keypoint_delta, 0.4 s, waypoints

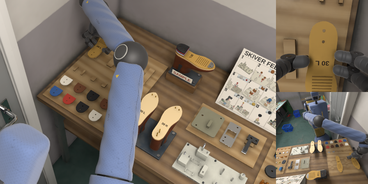R -96 1314 1223, -4 100 2, -84 -5 54, 44, tips 0 -35 159, 15 32 160, -15 32 160. Base. Camera 1384, 6 81 59, 100 -8 0

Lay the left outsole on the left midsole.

R533454437487499507512500492t500509496i500492497m500492497 B500500500
